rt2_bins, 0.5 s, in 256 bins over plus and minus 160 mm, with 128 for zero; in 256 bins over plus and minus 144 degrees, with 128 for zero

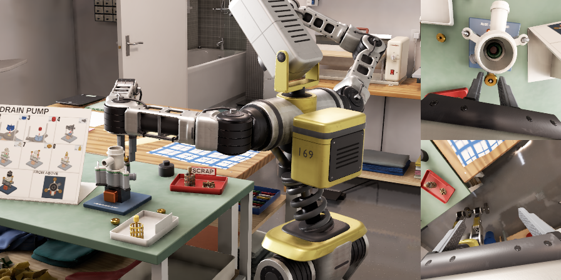R 370 -350 359, 0 0 -100, 0 -100 0, 110. L 541 185 136, -2 4 -100, 97 22 -1, 31. Base. Camera -959 1225 704, 71 -65 -27, -68 -74 0

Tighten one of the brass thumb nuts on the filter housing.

0 128 128 128 128 128 128 0 128 128 127 128 128 129 255 128 128 128
